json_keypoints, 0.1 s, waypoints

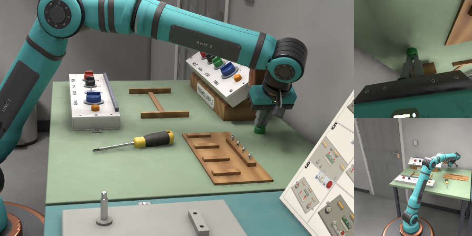R 870 40 32, -17 49 -85, -94 -33 0, 7. Base. Camera 774 -1249 448, -10 95 -31, 99 11 4
{"arm": {"points": [890.7, -19.2, 134.8, 882.8, 44.5, 32.5, 857.7, 35.7, 32.4]}, "base": [0.0, 0.0, 0.000]}

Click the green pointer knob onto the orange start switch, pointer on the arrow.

{"arm": {"points": [890.5, -18.4, 158.9, 878.3, 43.7, 56.5, 859.5, 36.9, 56.5]}, "base": [0.1, 0.2, 0.000]}
